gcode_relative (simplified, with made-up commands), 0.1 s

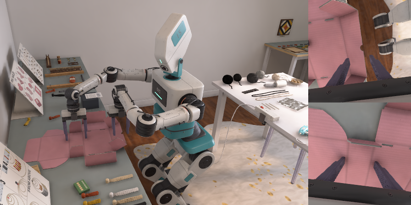R 613 -83 16, 2 14 -99, -99 12 0, 95. L 379 25 68, 0 -1 -100, -99 11 0, 65. Base. Camera 717 1238 907, -36 -81 -46, -92 38 4

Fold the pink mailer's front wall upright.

T1 G91 G1 X0.0 Y0.0 Z0.0 A0.0 B0.0 C0.0 S95.5
T2 G91 G1 X0.0 Y0.0 Z0.0 A0.0 B0.0 C0.0 S70.1
